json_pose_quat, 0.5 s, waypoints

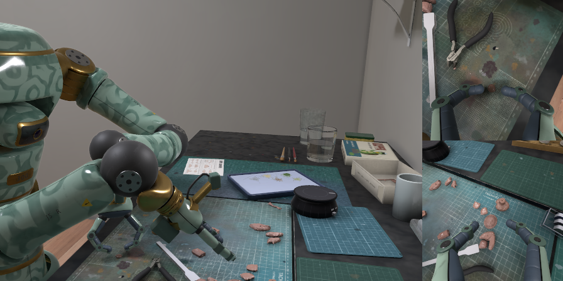R 553 -62 811, 50 50 -70, 71 -71 0, 33, tips 0 -22 96, 0 22 97. L 372 -59 751, 37 -37 -85, -71 -70 0, 19, tips 0 15 85, 0 -15 85. Camera 746 -514 1081, -42 88 -24, 90 43 2
{"right": {"position": [0.553, -0.062, 0.811], "rotation": [0.147, -0.853, -0.353, -0.356], "gripper": 0.033, "thumb": [0.000, -0.022, 0.096], "index": [0.000, 0.022, 0.097]}, "left": {"position": [0.372, -0.059, 0.751], "rotation": [0.106, 0.888, -0.370, 0.252], "gripper": 0.019, "thumb": [0.000, 0.015, 0.085], "index": [0.000, -0.015, 0.085]}}

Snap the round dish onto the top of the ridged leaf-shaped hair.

{"left": {"position": [0.373, -0.056, 0.747], "rotation": [0.070, 0.909, -0.378, 0.163]}}
